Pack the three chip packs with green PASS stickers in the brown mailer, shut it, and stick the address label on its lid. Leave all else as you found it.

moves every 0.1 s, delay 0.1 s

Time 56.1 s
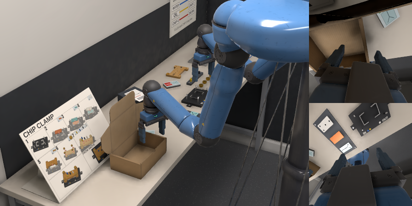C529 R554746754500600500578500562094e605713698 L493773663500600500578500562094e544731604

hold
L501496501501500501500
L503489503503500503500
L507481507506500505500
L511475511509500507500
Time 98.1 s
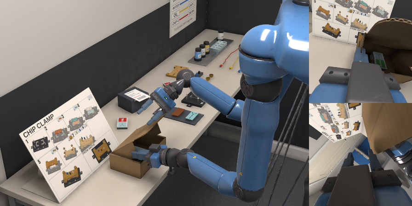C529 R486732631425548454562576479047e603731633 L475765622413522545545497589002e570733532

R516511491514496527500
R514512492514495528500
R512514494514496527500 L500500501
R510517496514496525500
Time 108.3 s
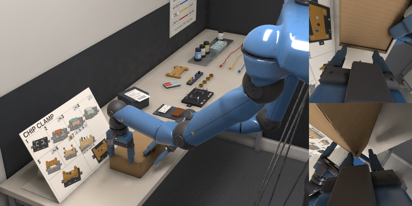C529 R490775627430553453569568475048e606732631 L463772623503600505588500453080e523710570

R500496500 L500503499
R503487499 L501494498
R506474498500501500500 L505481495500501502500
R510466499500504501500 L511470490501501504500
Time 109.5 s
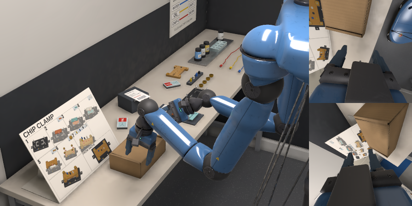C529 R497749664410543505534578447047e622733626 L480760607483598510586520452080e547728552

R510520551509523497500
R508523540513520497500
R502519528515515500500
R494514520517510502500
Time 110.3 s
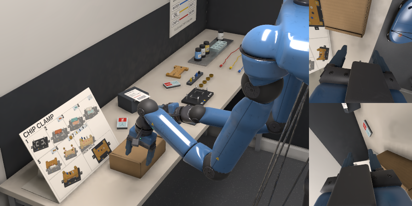C529 R490761693421531553517594471047e610732631 L480760607483598509586520452080e547728552

R486504529505512488500
R495503517504510490500
R500501506502505494500
R501499501
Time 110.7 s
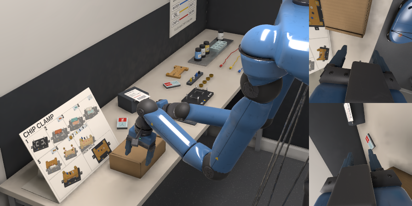C529 R486762701433537565526593474047e600730635 L480760607483598509586520452080e547728552

hold
hold
L500500500 B501499500
B504492500
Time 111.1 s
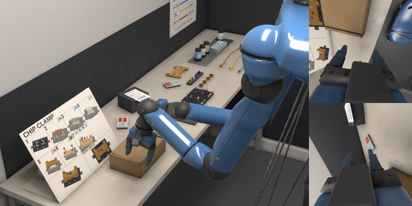C529 R486762701433537565527593474047e599730635 L480760607483598509586520452080e547728552

B509479499
B514465498
B518454498
B521448498
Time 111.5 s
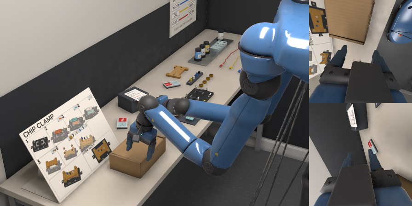C529 R487761712434537565527593475047e600730644 L481760617483598510586520452080e548728561

B522448498
B519454498
B515465499
B509478499
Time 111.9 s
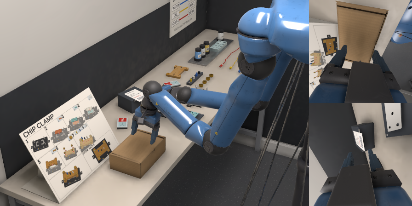C529 R491763741434538565526593473047e604730672 L484761647483598509585519451080e551728589

B504492500
hold
hold
hold
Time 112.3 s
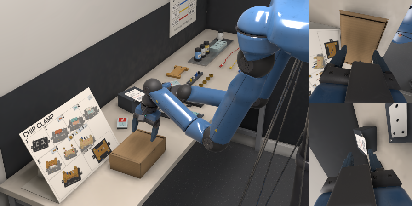C529 R491762741434537565527593474047e604730674 L484760647483598510585520452080e551728591

hold
hold
hold
hold
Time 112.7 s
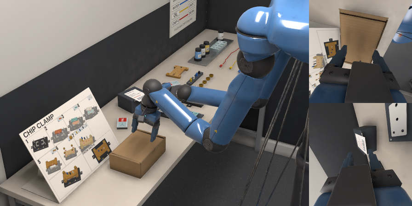C529 R491762742434537565526593474047e604730674 L484760648483598509585520451080e551728591

hold
hold
R496502502500500500493
R492507506
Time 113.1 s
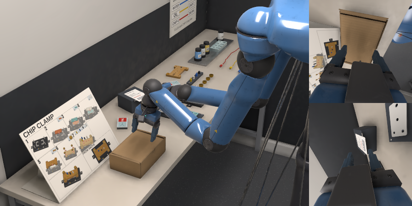C529 R491762742434537565527593474047e604730674 L484760647483598510585520452080e551728592

R488511511
R485513514
R484511514
R486509512
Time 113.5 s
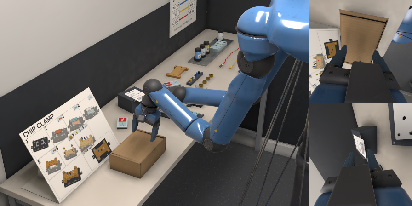C529 R484768747434537565526593474040e595727679 L484760648483598510585520452080e551728591

R490506509
R494503506
hold
R499500501
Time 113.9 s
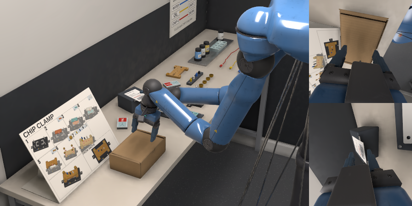C529 R481769750434537565526593474040e590725681 L484760648483598510585520452080e551728591

hold
hold
R501500499500500500460 L500500500500500500460
L500500500500500500460
R500499500 L500499500500500500460
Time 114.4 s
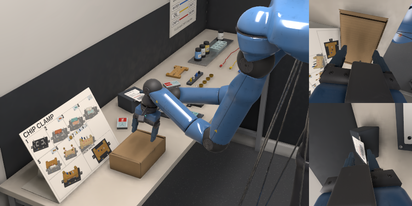C529 R481770750434537565526593474040e590725681 L484760648483598510585520452080e551728591

hold
L500500500500500500460
L500500500500500500460
L500500500500500500460
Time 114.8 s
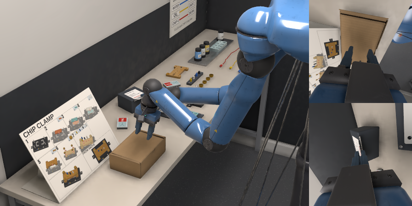C529 R481769750434537565526593474000e590725681 L484760648483598510585520452040e551728592

hold
hold
hold
hold
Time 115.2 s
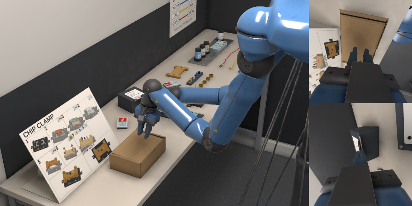C529 R481769750434537565526593474000e590725681 L484760648483598510585520452008e551728592

hold
L500499499500499500500
R501496500 L499499498501494500500
R501491499 L497498496503488499500
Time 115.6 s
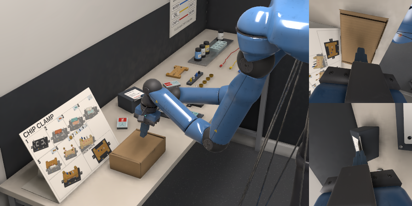C529 R481769750434537565526593474000e590725681 L484760648483598510586520452000e551728592

R503484499 L494496494505479498500
R506476496 L491494491507472498500
R509467491 L490493490507468498500
R510463485500499500500 L490494490507466497500
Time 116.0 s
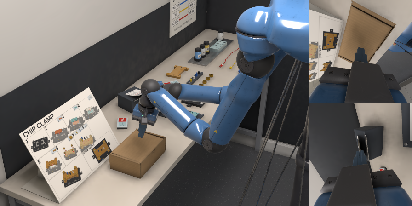C529 R483761749434537565527593474000e595727679 L481759645481598511597520487000e550728590

R507466476500493500500 L489494491508466497500
R503472468501487499500 L489494490508467497500
R497482461501482499500 L489494490508467497500
R493491456500478499500 L489494490508466498500
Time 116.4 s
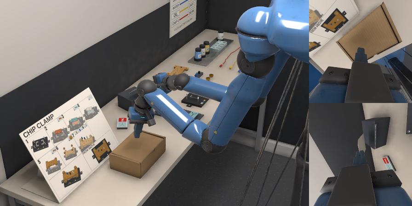C529 R485747737426538556531593478000e604730674 L476756640480597513591514538000e548728589

R492497453500475498500 L489494490507466498500
R492500452499474498500 L489494490507467497500
R492501450499472498500 L491495492507472497500
R492501447500470498500 L493496494506478498500
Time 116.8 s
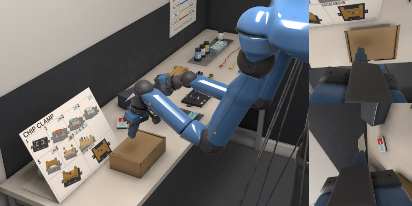C529 R483746719413540530539592488000e608731673 L472754636477596513565506575000e547727588

R493501444500468499500 L496498496503486499500
R495501442499467500500 L498499498
R496500441499465501500 L500499500500499500500
R498500442499464502500
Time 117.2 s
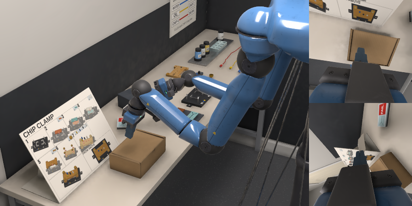C529 R480746692411541482540591510000e606731673 L470753634476596513547500588000e546727588

R500502444498465502500 L500500500
R501503445498465503500
R502506447499465503500
R504509452500467501500
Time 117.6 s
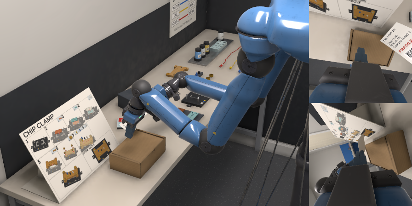C529 R481747667431537438526593526000e595727676 L470753634476596513547500588000e546727588

R504510463501475500500
R503509476501483499500
R502505488501491499500
hold
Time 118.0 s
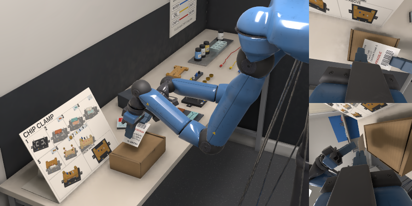C529 R483751653455537419515593534000e586723678 L469753634476596513547500588000e546727588

hold
hold
hold
R499501500
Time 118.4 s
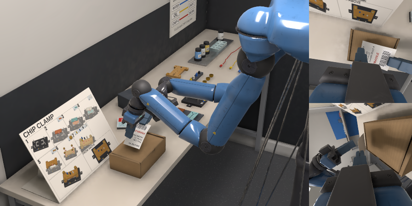C529 R483751653455538419515593535000e585723678 L470753634476596513547500588000e546727588

hold
hold
R500500500
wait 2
R500505501 L501503501500500499500
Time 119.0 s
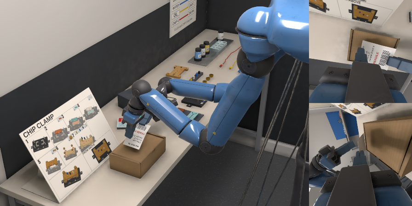C529 R483751653455538419515593535000e585723678 L470753634476596513547500588000e546727588

R499511501 L501508503499500498500
R499518503502500499500 L501513505497500496500
R499523504504500498500 L501518507497500494500
R500524505506500497500 L501520508497500494500
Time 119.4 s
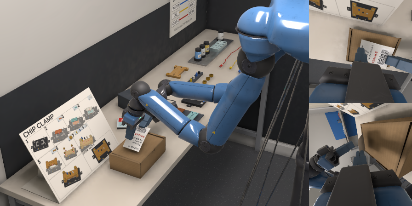C529 R482757654456540420516592536000e584722678 L470757636480597510547500588000e545726590

R501522506508501495500 L502521507496500494500
R502518505508501495500 L502521506497500495500
R503515504507500496500 L502521506499500497500
R502510502505500497500 L502519504
